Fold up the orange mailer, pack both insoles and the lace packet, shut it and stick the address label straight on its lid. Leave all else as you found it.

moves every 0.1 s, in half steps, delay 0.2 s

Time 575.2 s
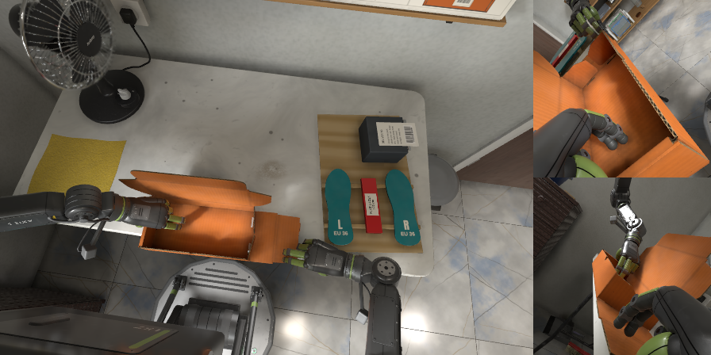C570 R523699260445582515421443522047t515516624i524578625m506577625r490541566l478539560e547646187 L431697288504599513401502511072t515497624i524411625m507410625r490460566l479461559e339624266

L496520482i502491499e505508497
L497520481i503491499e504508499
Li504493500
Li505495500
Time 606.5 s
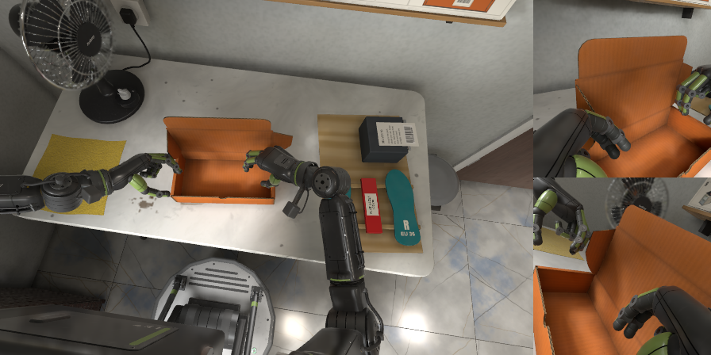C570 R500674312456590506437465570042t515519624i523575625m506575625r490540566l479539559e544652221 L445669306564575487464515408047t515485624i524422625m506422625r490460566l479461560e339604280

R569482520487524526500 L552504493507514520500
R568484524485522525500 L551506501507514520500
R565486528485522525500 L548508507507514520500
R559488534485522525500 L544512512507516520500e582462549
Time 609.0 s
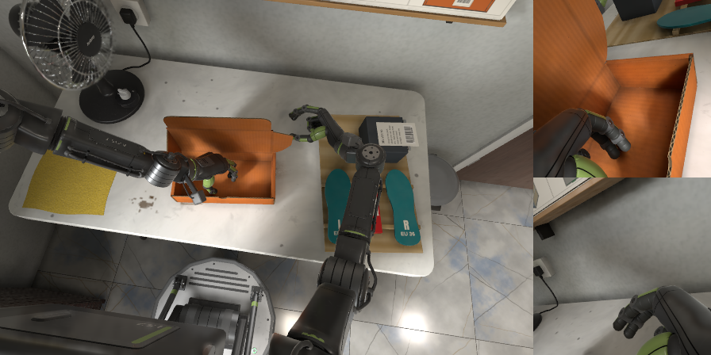C570 R522671346412546513508486599042t515518624i523575625m506575625r490540566l479539559e539646245 L472694315511599487426499433047t515485624i524422625m506422625r490460566l479461560e391596305

hold
L504510493500498500500
L509520490500496500500
L508520494500496500500
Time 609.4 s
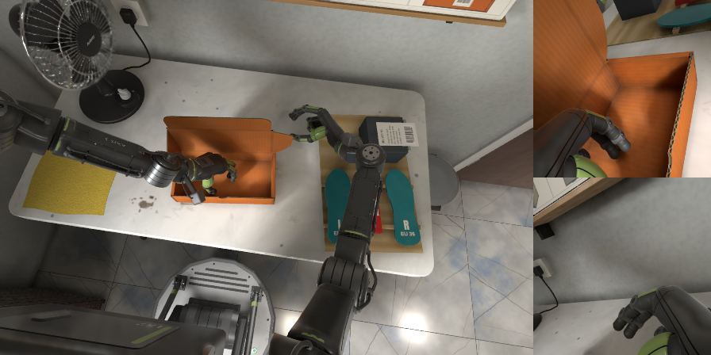C570 R522671346412547513508486599042t515519624i523575625m506575625r490540566l479539559e539646245 L472696314511598487427499432047t515485624i524422625m506422625r490460566l479461560e391598305

L502518494m501498501
L498520493m501496502
L496524493t500499501m501495503
Lm501493504
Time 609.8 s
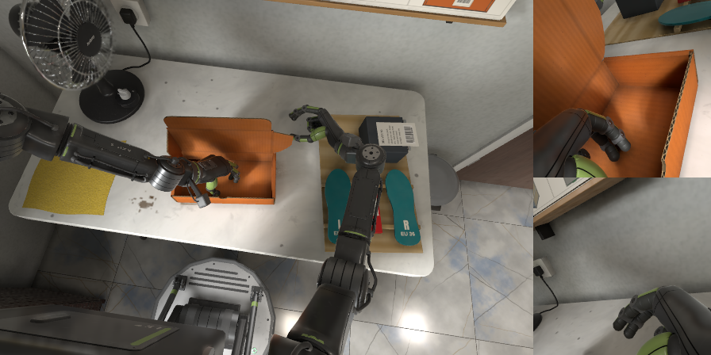C570 R522670345413547513508486599042t515519624i523575625m506575625r490540566l479539559e539646245 L474697314512599488428500431046t515485624i524422625m506426623r490460566l479461560e392600305

Lm501492504
Lm501491504
L494526490t500498500m501490504
L494524490m501489505
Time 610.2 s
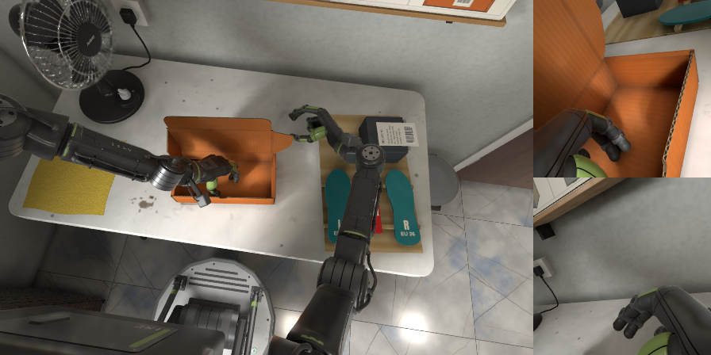C570 R522670346413547513508486599042t515519624i523575625m506575625r490540566l479539559e539646245 L474697314511599488428500431045t515485624i524422625m506427623r490460566l479461560e393600305

L494518490m501488505
L496512491t499498500m501488505
Lm501487505
Lt499500500m501487505
Lt500501500m501486505
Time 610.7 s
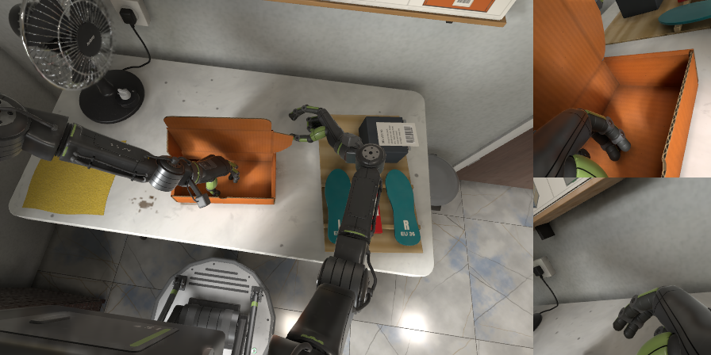C570 R522670346413547513508486599042t515519624i523575625m506575625r490540566l479539559e539646245 L474697314512599488428500431044t515483624i524422625m506426624r490460566l479461560e392600305

Lm501485505
R497498497 Lm501484505
R484498490500498500500 L498514493m501483504
R475498479500496500500
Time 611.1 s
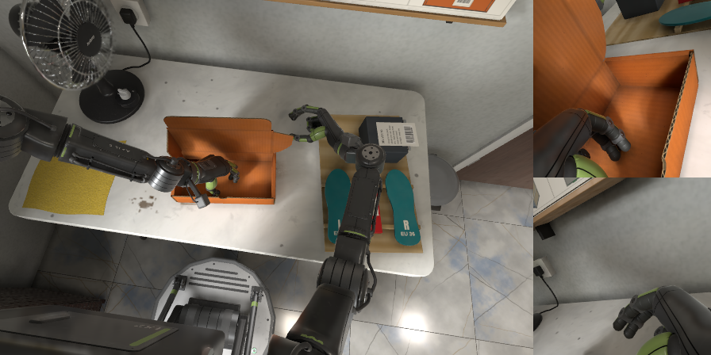C570 R522670346413547513508486599042t515519624i523575625m506575625r490540566l479539559e539647245 L474697314512599489428501430045t515484624i524422625m506426625r490460566l479461560e391601305

R479498470500496500500 Lm501482504
R487500463500496500500 Lm501481504
R487500461500492500500
R481500464500490500500t502499501 Lm501480504
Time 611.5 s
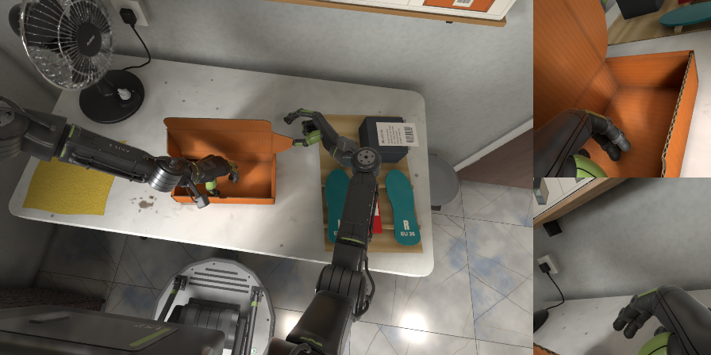C570 R518670340412547511505486599041t513519624i523575625m506575625r490540566l479539559e539649239 L473697314512599489428501430045t515484624i524422625m506425625r490460566l479461560e391600305

R473498468500490500500t503498501 Lm501479504
R465500474499488502500t504496501
R459500483499488502500t505494501 Lm501478504
R455498490500490500500t505493501 Lm501477504
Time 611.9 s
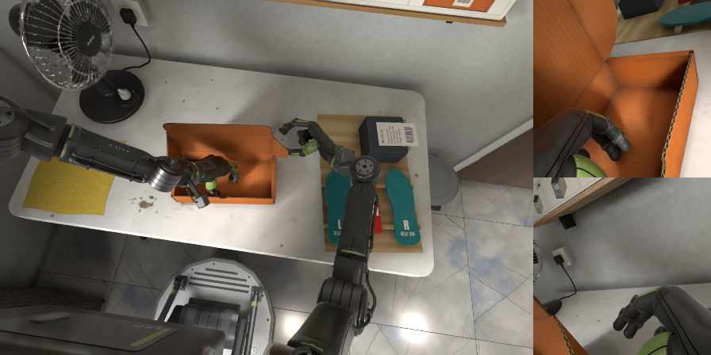C570 R514671333412547505498486599037t512523624i523575625m506575625r490540566l479539559e539651234 L473697314512599489428501430045t515484624i524422625m506425625r490460566l479461560e391600305

R452498500500490500500t505493501 Lm501477503
R456500509499490502500 Lm501476503
R475498510500494500500
R491498504500498500500
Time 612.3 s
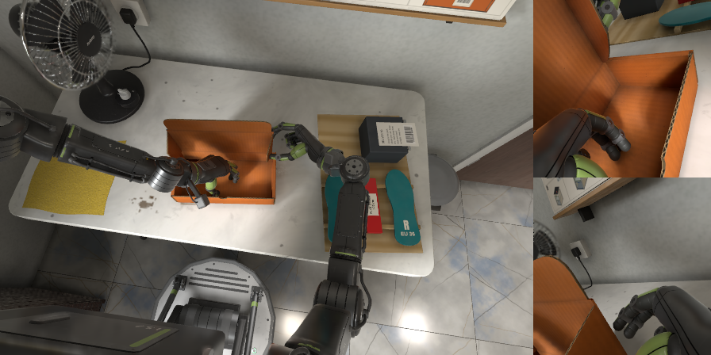C570 R505670331412547498490486599044t516516625i523575625m506575625r490540566l479539559e536652237 L473696314512599489428501430046t515484624i524422625m506422625r490460566l479461560e391601305

Rt501501500
Rt501502500 Lm500488503
Rt500502500 Lm500492503
Rt499501499i500495500m500496500 Lm500496502
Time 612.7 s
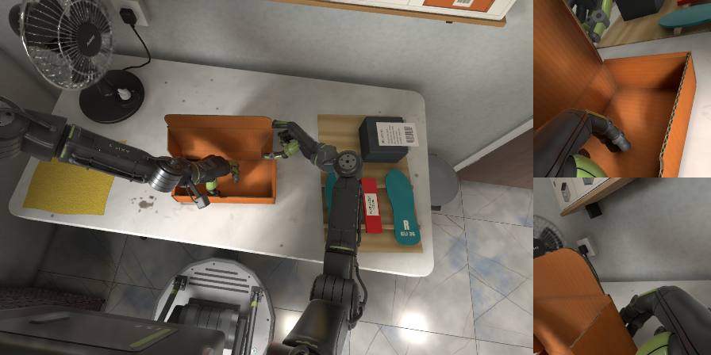C570 R503670332412546496488486598045t517515625i523575625m506575625r490540566l479539559e536651237 L474696314513599489428502431052t515484624i524422625m507412626r490460566l479461560e391601305

R498500501 Lm499498502
R496500501t499501499m500496500 Lm499501502
Rt499501500i500495500m500496500 Lm499503502
R496500499t499501500i500495500m500496500 Lm499505501
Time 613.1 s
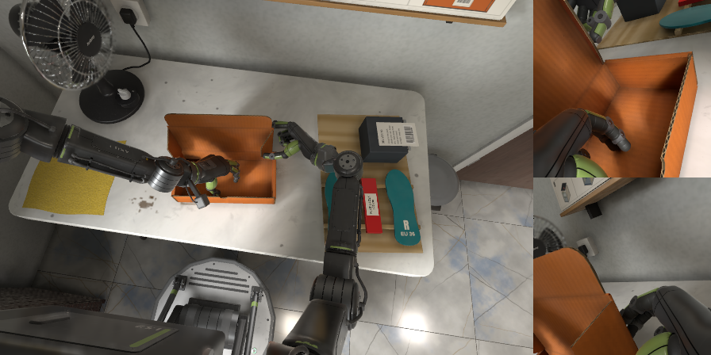C570 R503671332411546496488486598041t516515624i523571625m506571625r490540566l479539559e536651238 L474696314513599490428502431052t515484624i524422625m507411627r490460566l479461560e391601305

R496500501m500496500 Lm499506501
R494498500i500495500m500496500 Lm499508501
R494498500i500495500m500496500 Lm499509501
Ri500495500m500496500 Lm499511500
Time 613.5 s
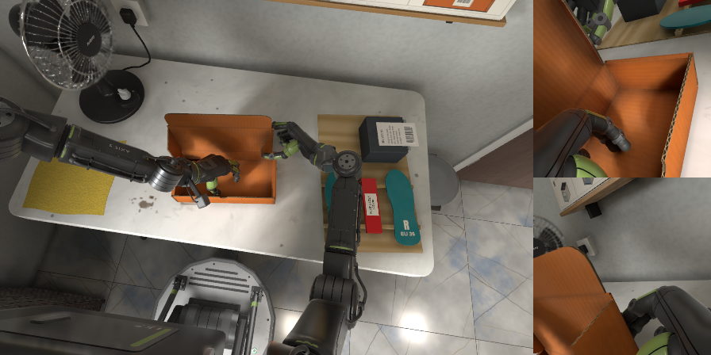C570 R502671333411546496488486598037t516515624i523566625m506567625r490540566l479539559e535652238 L474696315513599490428502431051t515484624i524422625m507413627r490460566l479461560e391601305

R494500498i501500500m500496500 Lm499512500
Rm500496500 Lm499514499
Rm500496500 Lm499515499
Ri499500500m500496500 Lm499515499
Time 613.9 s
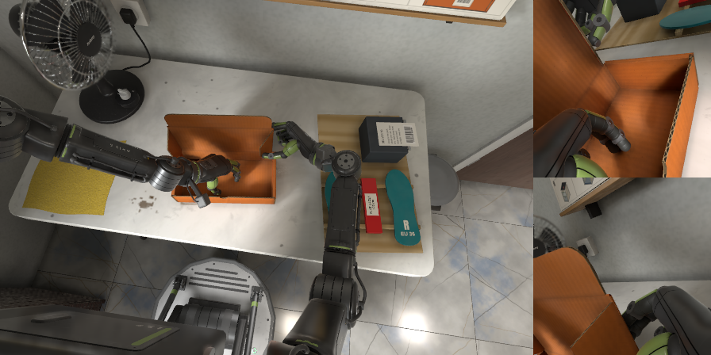C570 R502671333411546496488486598033t515515624i524563626m506562625r490540566l479539559e535652237 L475696315513599490428502431051t515484624i524422625m507415626r490460566l479461560e391601305

Ri499500500m500496500 Lm499514499
Rm500495500 Lm499510499
Rt500505500i500499500m501500500
Rt500512499i500496499m500498498r500500499l500500499 Lm500502501
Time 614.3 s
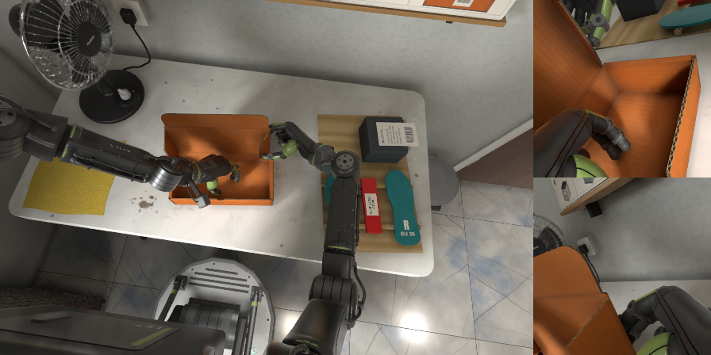C570 R502671333412546496488486598032t515514624i524564626m506558625r490540566l479539559e535652237 L474697314513599489428502431044t515484624i524422625m506428624r490460566l479461560e391601305

Rr500500497l500500498 Lm500500501
Ri499496499m499496498 Lm500499502
Ri499495499m500495498r500500497l500500498 Lm500497502
Rt501506500m500494499 Lm500496502
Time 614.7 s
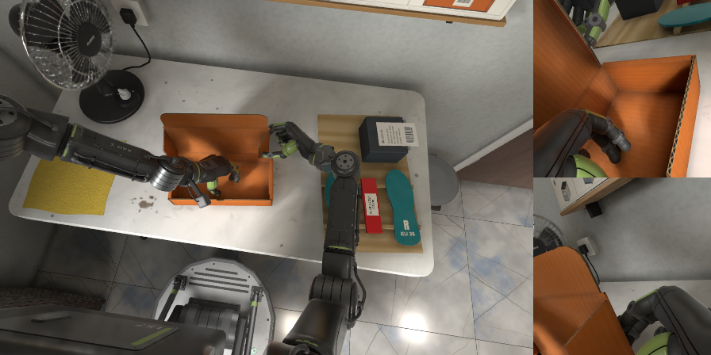C570 R502671333411546496488486598025t515520624i524562625m506558625r490540564l479539558e535652237 L474697314512599488428501431043t515484624i524422625m506429624r490460566l479461560e392600305

Rt501507499i500495499m500494498r500501498l500501499 Lm500495502
R498498499t502509499i500495499m499494498l500501499 Lm500494503
Rt502511499i500494499m499493498r500501498l501501498 Lm500493503
R498498499t502511498 Lm500493503
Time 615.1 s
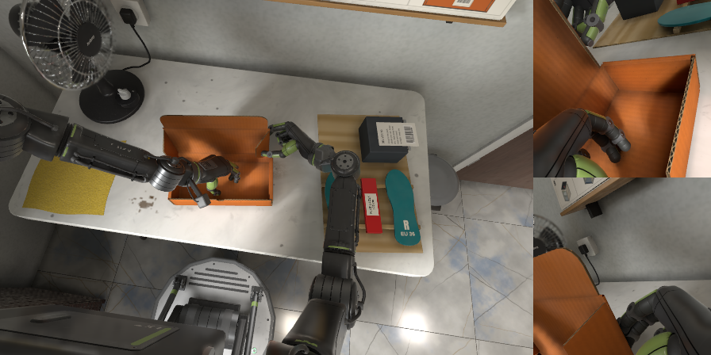C570 R502671333412546496488486598020t515522624i523559625m506555625r490541562l478540556e535652237 L474697314512599488428501431043t515483624i524422625m506428624r490460566l479461560e392600305

R496498499t501511498i499493498m500492497 Lm500492503
Rt501512498i498492498m500491497r499500499l500500499 Lt501502500m500491504
Rt501512497m500491496r499500499 Lm500490504
R498498499t501514497i499493498m499491497r499501498l500500499 Lm500489504
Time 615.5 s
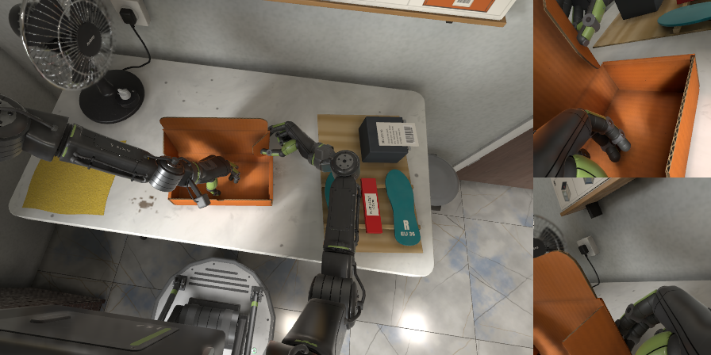C570 R501671333412546496488486598011t515527624i523555624m506551624r490541560l479540555e535652237 L474697314512599488428501431044t515483624i524422625m506427624r490460566l479461560e392600305

Ri499493498m499491496r500501498l500501498 Lt499500500m500488504
Rt501512497m499492497r500501498 Lm500487504
Rt501512496i499494498m500492496r500501498l500501498 Lm500487504
Rt501516495i499494498m499491496 Lm500486504
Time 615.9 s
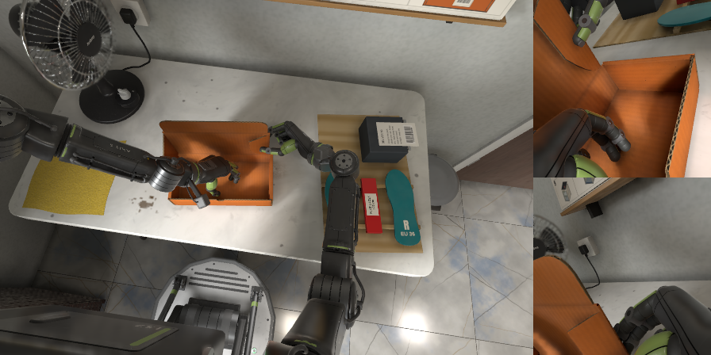C570 R501671333412546496488486598002t516532623i523550624m506547624r490542558l478541553e535652238 L474697314512599488428501431045t515485624i524422625m506426624r490460566l479461560e391601305

Rt501517494i499493497m499490495 Lm500485504
Rt501520493i498491497m497488494 Lm500484504
Rt501521493
Rt502522493i497491497m499488494r500500499 Lm500483505
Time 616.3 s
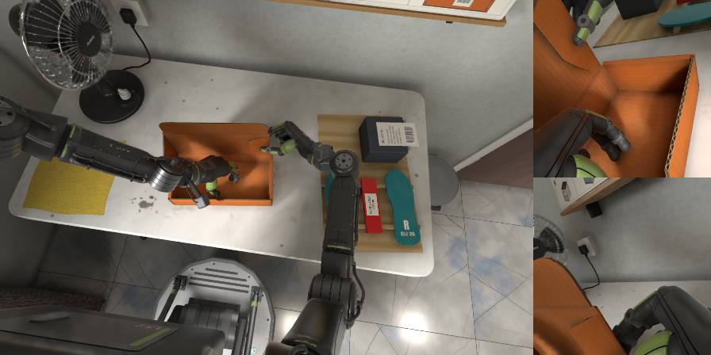C570 R501671333412546496489486598001t516532623i523549624m506546624r490543557l478542552e535652238 L474697314512599488428501431045t515484624i524422625m506426624r490460566l479461560e391601305

Rt502524491i497491496m499487493 Lm500482505
Rt502525490i497490496m498487492
Rt502526489i497489495m498486491 Lm500481504
Rt502527489 Lm500480504
Rt501519494i499493497m499490495 L497512497t500507500i500492500m500471502
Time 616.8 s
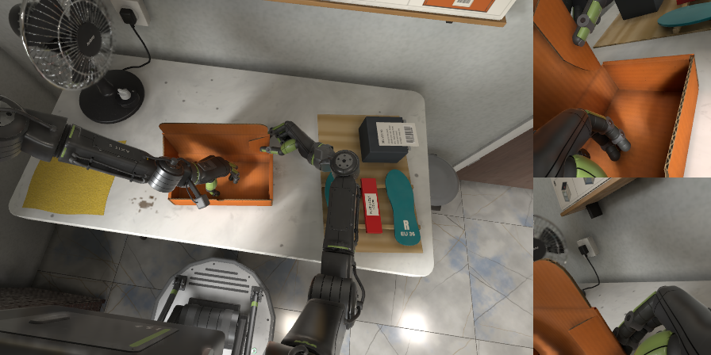C570 R501671333412546496489486598000t515532624i521548625m506546625r490543556l478542551e535652238 L474697314512599488428501431046t515484624i524422625m506425625r490460566l479461560e391601305

R499500496t500504499i501498499m500498499 L497508497498500501500m500469502
Rt500498500i501502500m500502500 L498502499m501468501
R500502494t500497500i500504500m501504500 L498500499499500502500
R502500492t500494500i500509500m500509500r500500501l500500501 L497494497500500500500
R507498488t500482499i501527500m500528499r500500503l501498503 L497484495m500500499
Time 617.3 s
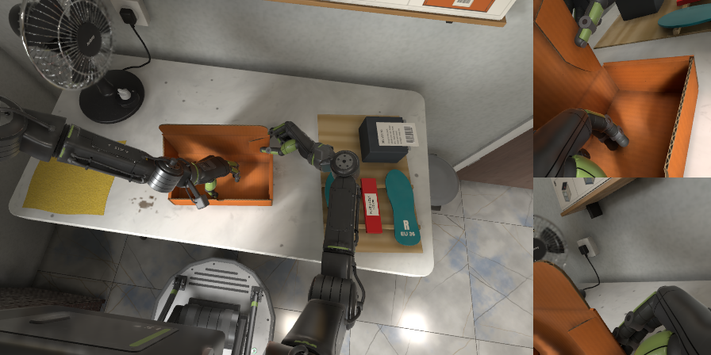C570 R501671333411546496488486598004t516530624i522550625m506548625r490543556l478542551e535652237 L474696314512599489428501431069t515491624i524415625m507399627r490460566l479461560e391600305

R514496485t500469498i501534498m500537497r500499503l500499503 L499478498m500516500
R517496484t500462498i500542498m500542498r500498507l501498505 L499478498m499520500
R519498484t499478500i500524500m500525500 L498482499m499517500
R524498486t499496500i500511501m500511501r500500504l500500503 L498490499
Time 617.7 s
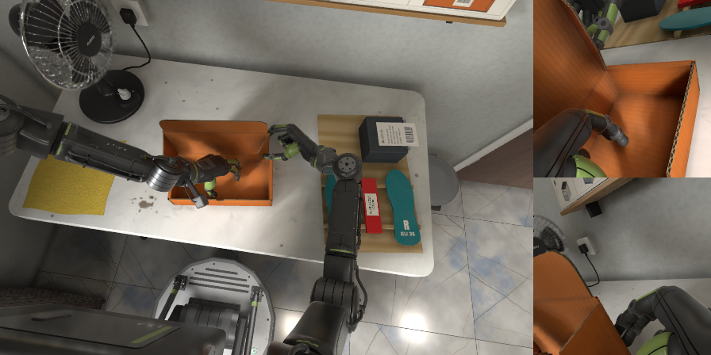C570 R504671330412546496489486598057t516507624i523579625m506579624r490542559l478540554e537652234 L474693314513599489428501431069t515492624i524414625m507401626r490460566l479461560e390598305

R533498486t500507501i501499501m500501501r500500502l500500502 L498494499
R535498485r500500502l500500502 L497494497
R531498483499504498500t500503500 L495482495504500501500e503484503
R527500484495510495500 L486448490510498503500e495460505
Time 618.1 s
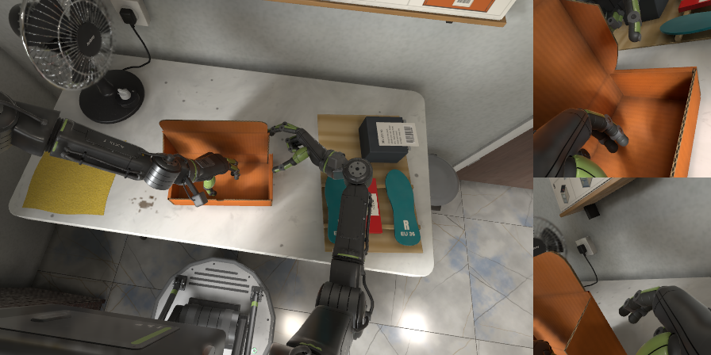C570 R510671327412546496489486598085t515496624i524596625m506596625r490541564l478540558e539651233 L473691314513599488428501431062t515492624i524414625m506414626r490460566l479461560e389596305

R521502483490518491500 L479418484515496506500
R520502480487524488500 L477400484519494507500
R521504477485528488500e509502473 L479396484523496508500e492422500
R520504478485528488500e513500450 L484400490523496508500e503420497
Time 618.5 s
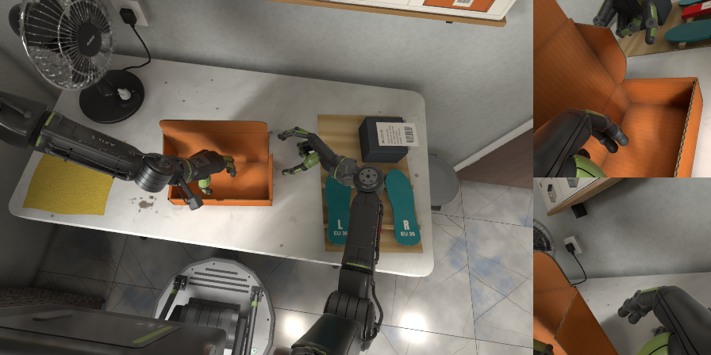C570 R516672324414551502498492600082t515498624i524595625m506596625r490541566l478539559e543652224 L471678312510599497429505429062t515492624i524414625m506414626r490460566l479460560e386585306

R520504478485532488500e520496449 L491408495521498508500e506424493
R521504477483530485500e514496454 L494420498516500508500e507432489
R523502477483530485500 L497426505514500508500e509436488
R522504479483530487500 L499434512515502506500e506442487
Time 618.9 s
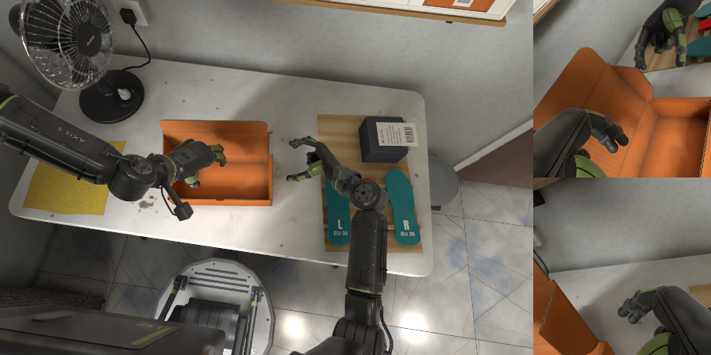C570 R522674320422560515521503598082t515498624i524595625m506596625r490541566l478539559e546651213 L468657311504599514431513429062t515492624i524414625m506414626r490460566l479461560e387568305

R520506478483530487500 L500442516513504506500e502450486
R520506478481530485500 L501448519511506505500e500454485
R520504478483532485500 L502452523509508505500
R522504479483532485500 L501458527507510504500
